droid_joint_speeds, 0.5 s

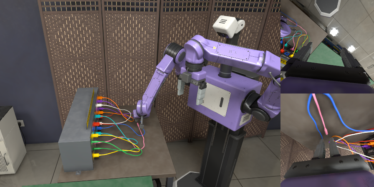R joints 141 -15 -1 117 -13 -55 158, 386 -327 60, -24 -57 -79, 92 -40 0, 19. L joints 151 23 65 88 5 -120 97, 417 76 409, 0 0 -100, 0 100 0, 94. Torso joints 750. Camera 1051 575 821, -53 -71 -46, -81 59 1

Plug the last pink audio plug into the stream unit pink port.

[-0.26, -0.06, -0.08, -0.07, -0.07, 0.18, 0.01, 0.80, 0.00, 0.00, 0.00, 0.01, 0.00, 0.00, 0.00, 0.00, 0.000]
